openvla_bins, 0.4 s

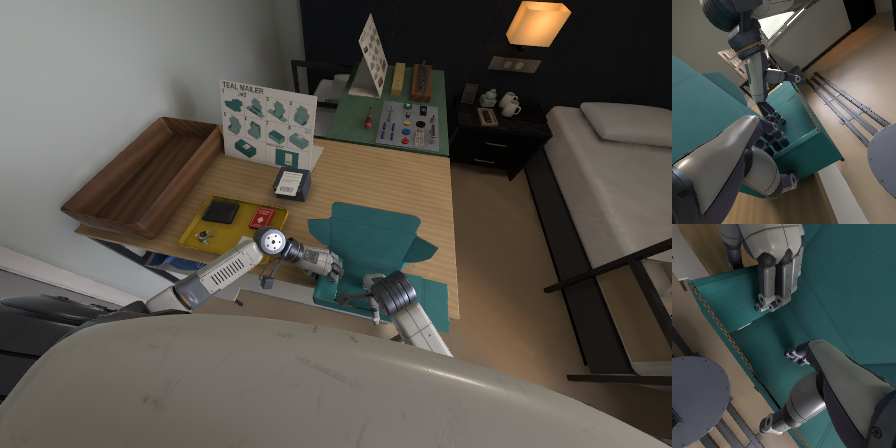R 104 232 667, 7 79 62, -11 -61 79, 96, tips 16 -9 123, 21 106 124, 4 106 125, -13 107 122, -28 104 102. L -32 166 700, 20 56 81, -96 -4 27, 40, tips 15 -20 124, 21 -74 125, 4 -76 125, -13 -73 122, -28 -75 109. Base. Head 11 57. Camera 1602, 0 -54 -84

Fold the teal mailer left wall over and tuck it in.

128 128 128 128 128 128 255 128 128 128 128 128 128 128 128 128 128 128 128 128 128 128 127 129 130 129 120 133 99 128 124 127 128 129 128 128 128 128 128 128 127 128 128 128 128 128 128 128 128
